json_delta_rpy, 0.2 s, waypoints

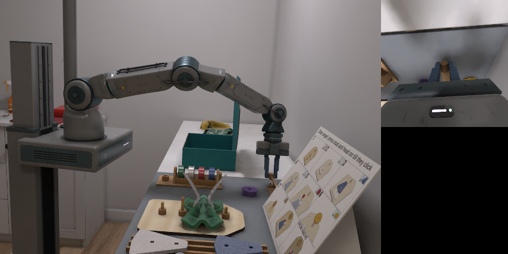R 744 98 39, 3 -17 -98, 99 17 0, 20. Base. Camera 724 -1275 454, -20 96 -18, 98 21 4

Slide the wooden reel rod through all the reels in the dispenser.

{"arm": {"position": {"x": -2.4, "y": -0.8, "z": 41.3}, "rotation": {"roll": 0.0, "pitch": 0.1, "yaw": 5.0}, "grip": 0.09}, "base": {"forward": -0.3, "left": 0.0, "turn_left": 0.0}}
